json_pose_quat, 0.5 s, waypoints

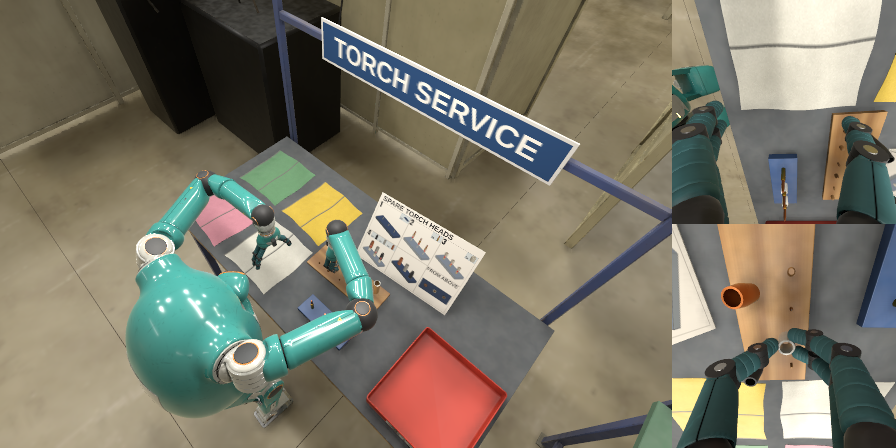R 495 -91 940, 1 0 -100, -100 -5 -1, 11, tips 0 -14 145, 12 12 146, -12 16 146. L 341 94 988, -2 -1 -100, 100 -10 -1, 126, tips 0 75 145, 12 -74 147, -12 -74 147. Base. Camera 7 -566 2166, 41 41 -82, 70 -71 0
{"right": {"position": [0.495, -0.091, 0.940], "rotation": [0.004, -0.725, 0.689, 0.000], "gripper": 0.011, "thumb": [0.000, -0.014, 0.145], "index": [0.012, 0.012, 0.146], "middle": [-0.012, 0.016, 0.146]}, "left": {"position": [0.341, 0.094, 0.988], "rotation": [0.002, -0.741, -0.672, 0.008], "gripper": 0.126, "thumb": [0.000, 0.075, 0.145], "index": [0.012, -0.074, 0.147], "middle": [-0.012, -0.074, 0.147]}, "base": [0.000, 0.000, 0.000]}

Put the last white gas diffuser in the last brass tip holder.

{"right": {"position": [0.445, -0.102, 0.961], "rotation": [0.001, -0.732, 0.682, 0.002], "gripper": 0.000, "thumb": [0.000, -0.009, 0.144], "index": [0.012, 0.010, 0.145], "middle": [-0.012, 0.009, 0.144]}, "left": {"position": [0.341, 0.095, 0.988], "rotation": [0.000, -0.741, -0.672, 0.009]}}
